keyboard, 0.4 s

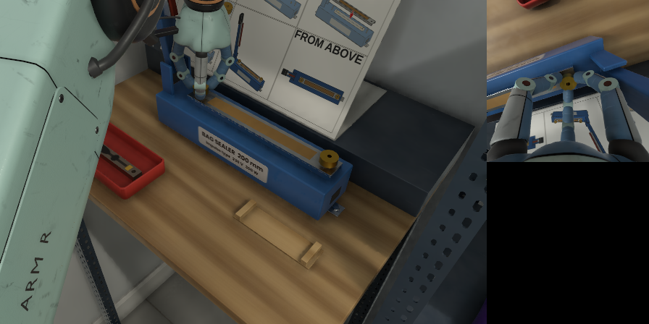R -56 418 615, -6 100 5, -2 -5 100, 22, tips 0 -19 146, 17 9 147, -16 10 146. Base. Camera 517, 3 70 72, 100 -4 0

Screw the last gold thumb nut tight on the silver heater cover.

> k2 e33 j1 x15 thumb 0 -5 3 index 7 4 4 middle -5 4 3
